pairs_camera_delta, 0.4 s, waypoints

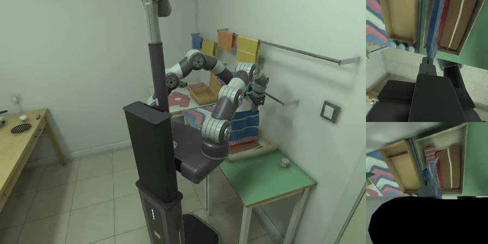R 456 -78 1378, 2 71 70, 25 67 -70, 2. L 287 -52 1338, -1 72 69, 25 67 -70, 2. Base. Camera 927, -6 -86 -50

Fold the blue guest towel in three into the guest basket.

R: position x=-1 y=-2 z=+1 rotation rx=+0.6 ry=+0.1 rz=-0.2 grip=+1 | L: position x=-1 y=-1 z=+2 grip=+1 | base forward=+0 left=+0 turn_left=+0.0
